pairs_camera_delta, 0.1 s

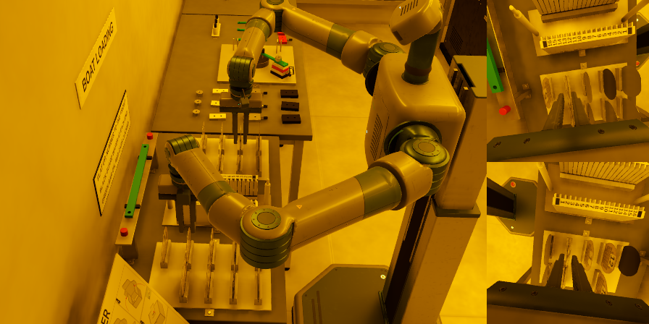R -10 -74 1774, -2 78 63, -100 -3 1, 18. L -150 174 1467, -2 77 63, 100 3 -1, 19. Base. Camera 1191, 2 -77 -63

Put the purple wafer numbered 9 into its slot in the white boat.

R: position x=+0 y=+0 z=+0 rotation rx=-0.1 ry=+0.0 rz=+0.0 | L: position x=+0 y=+9 z=+9 rotation rx=-0.1 ry=+0.0 rz=+0.0 | base forward=+0 left=+0 turn_left=+0.0
